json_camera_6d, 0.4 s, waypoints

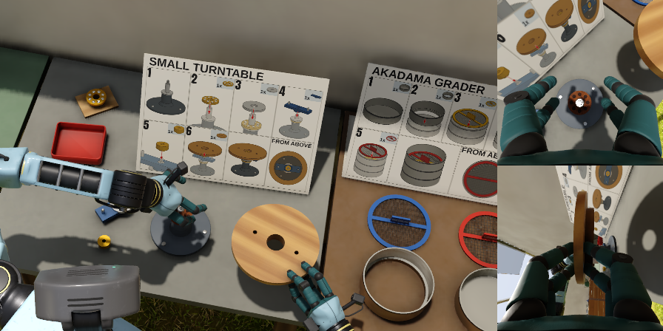R 105 229 1753, -55 -78 31, -14 45 88, 5, tips 18 -11 131, 19 10 130, -19 10 130, -19 -11 131. L -138 75 1821, 45 13 88, 58 71 -40, 66, tips 19 41 131, 19 -41 131, -19 -41 131, -19 41 131. Base. Camera 1717, 8 -53 -84
{"right": {"position": [0.105, 0.229, 1.753], "rotation": [0.825, -0.437, 0.357, -0.141, 0.453, 0.880], "gripper": 0.005, "thumb": [0.018, -0.011, 0.131], "index": [0.019, 0.010, 0.130], "middle": [-0.019, 0.010, 0.130], "ring": [-0.019, -0.011, 0.131]}, "left": {"position": [-0.138, 0.075, 1.821], "rotation": [0.681, -0.689, -0.249, 0.577, 0.714, -0.397], "gripper": 0.066, "thumb": [0.019, 0.041, 0.131], "index": [0.019, -0.041, 0.131], "middle": [-0.019, -0.041, 0.131], "ring": [-0.019, 0.041, 0.131]}, "base": [0.000, 0.000, 0.000]}

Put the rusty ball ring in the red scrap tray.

{"right": {"position": [0.105, 0.229, 1.752], "rotation": [0.821, -0.441, 0.363, -0.149, 0.447, 0.882], "gripper": 0.000, "thumb": [0.019, 0.020, 0.111], "index": [0.018, -0.031, 0.097], "middle": [-0.020, -0.032, 0.095], "ring": [-0.019, 0.035, 0.078]}, "left": {"position": [-0.142, 0.098, 1.859], "rotation": [0.683, -0.685, -0.255, 0.570, 0.718, -0.400], "gripper": 0.066, "thumb": [0.019, 0.042, 0.131], "index": [0.019, -0.041, 0.131], "middle": [-0.019, -0.041, 0.131], "ring": [-0.019, 0.041, 0.131]}, "base": [0.000, 0.000, 0.000]}
